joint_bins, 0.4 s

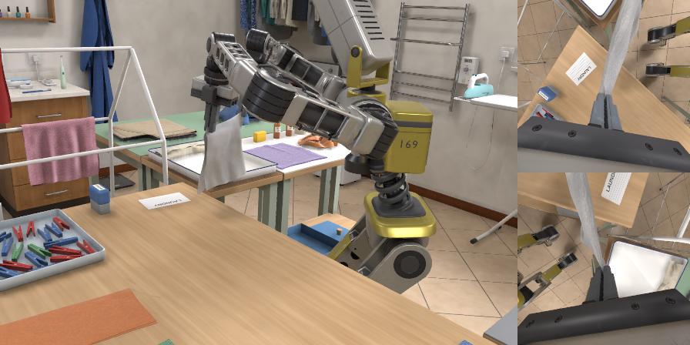R joints 115 36 -83 112 -74 99 6, 381 -105 251, 19 0 -98, 94 -29 18, 2. L joints 113 34 -87 98 -74 94 -42, 444 102 251, 15 -10 -98, -94 30 -17, 2. Torso joints 329. Base. Camera 246 1324 549, 5 -95 -32, -100 -7 4

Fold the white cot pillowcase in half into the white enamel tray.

128 128 128 128 128 128 128 3 128 128 128 128 128 128 129 5 128 128 128 108
